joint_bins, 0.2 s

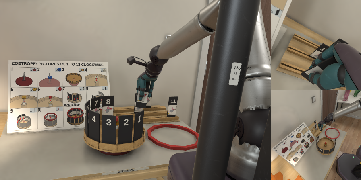R joints -1 36 27 92 -49 23 52, 619 217 150, 0 9 -100, 99 14 1, 0, tips 15 38 124, 21 54 126, 4 53 125, -13 50 122, -28 50 109. Torso joints 667. Base. Camera -407 314 460, 96 -7 -26, -5 -100 8

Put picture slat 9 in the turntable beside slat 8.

97 116 112 140 118 135 173 0 128 128 128 128 128 128 128 128 128 128 128 128 128 128 128 128 128 128 128
